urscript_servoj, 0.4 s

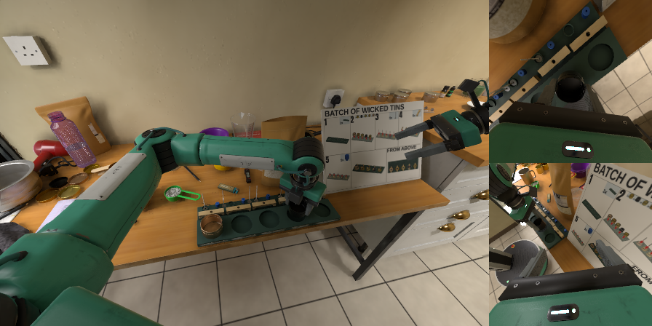R joints -61 135 53 72 164 -69 98, 697 -265 233, 3 77 -64, 100 -4 0, 100. L joints 85 19 -85 105 -103 90 65, 541 -16 59, 16 -6 -99, -35 -94 0, 54. Torso joints 463. Base. Head 18 38. Camera 138 25 517, 75 24 -62, 31 -95 0
servoj([-1.0565, 2.3515, 0.9275, 1.2553, 2.8648, -1.2112, 1.7122]) # right
rq_move(23) # right
servoj([1.4814, 0.3361, -1.4870, 1.8317, -1.8001, 1.5733, 1.1272]) # left
rq_move(129) # left
set_torso([0.463])
set_base([0.000, 0.000, 0.0000])
set_head([0.3129, 0.6623])

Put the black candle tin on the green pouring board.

servoj([1.4562, 0.3354, -1.5064, 1.8330, -1.8307, 1.5534, 1.1325]) # left
rq_move(137) # left
set_base([0.000, 0.000, 0.0002])
set_head([0.3108, 0.6626])
